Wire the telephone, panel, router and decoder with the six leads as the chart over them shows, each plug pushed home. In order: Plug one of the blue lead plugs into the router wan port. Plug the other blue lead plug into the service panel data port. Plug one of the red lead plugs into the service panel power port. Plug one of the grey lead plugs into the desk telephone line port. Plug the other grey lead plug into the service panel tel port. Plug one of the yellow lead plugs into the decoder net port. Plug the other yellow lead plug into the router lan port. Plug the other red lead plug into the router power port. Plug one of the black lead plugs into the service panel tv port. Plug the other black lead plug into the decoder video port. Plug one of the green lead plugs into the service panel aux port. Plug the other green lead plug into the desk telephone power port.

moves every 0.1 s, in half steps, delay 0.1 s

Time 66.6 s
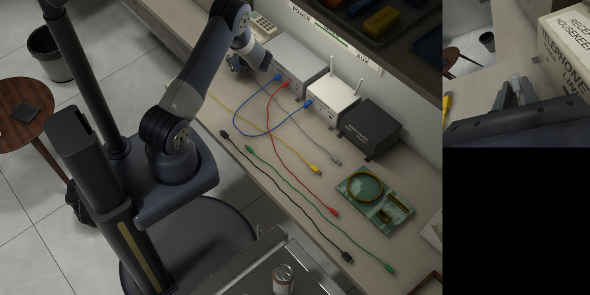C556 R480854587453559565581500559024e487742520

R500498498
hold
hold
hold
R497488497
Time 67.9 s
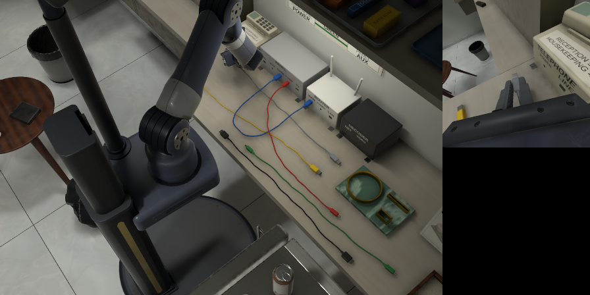C556 R479843586468559574592500540015e481730516

R505484495500540500500
R503484495500540500500
R503482495500540500500
R505482493500538500500
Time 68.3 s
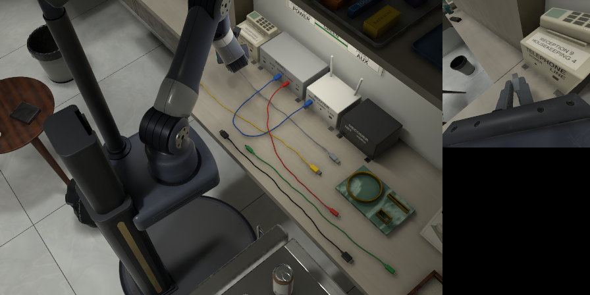C556 R480840586491559580599500512015e474724516

R506484490500538500500
R506484490500540500500
R506484490500540500500
R506484489500540500500
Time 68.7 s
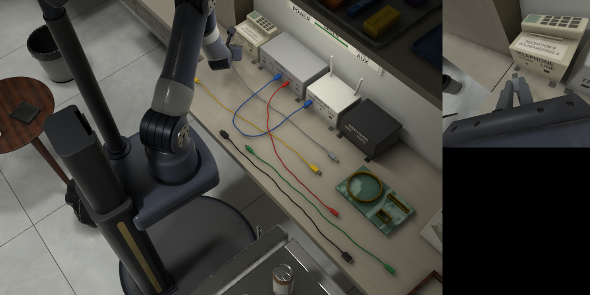C556 R481837584514559579599500483015e465720517

R505486487500538500500
R505486485500540500500
R506490482500540500500
R510492479500540500500
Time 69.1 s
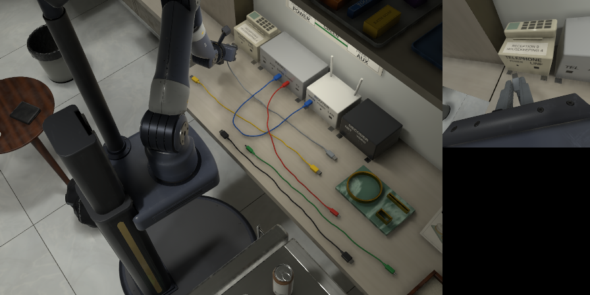C556 R483834582536560572590500455015e456717517

R514494481500540500500
R515498484500538500500
R518504490500536500500
R522508499500528500500
